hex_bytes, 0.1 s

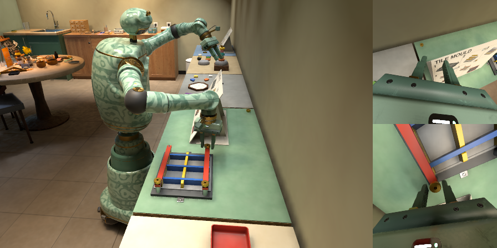R 84 586 955, 0 100 0, -95 0 31, 35. L 179 319 1485, 51 77 -38, -59 0 -81, 40. Base. Camera 652, -1 45 89, 100 2 0

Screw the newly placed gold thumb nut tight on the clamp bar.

8018008008087E85B2AE9800800800800800800A25800800800
